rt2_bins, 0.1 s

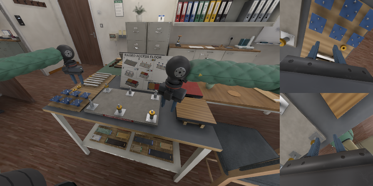R 510 -47 109, 0 0 -100, -47 -88 0, 42. L 642 592 102, 0 0 -100, -14 99 0, 43. Base. Camera 146 22 454, 78 17 -60, 21 -98 0

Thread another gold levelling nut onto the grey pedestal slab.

0 128 134 127 129 127 143 158 132 146 125 128 128 138 156 128 128 128
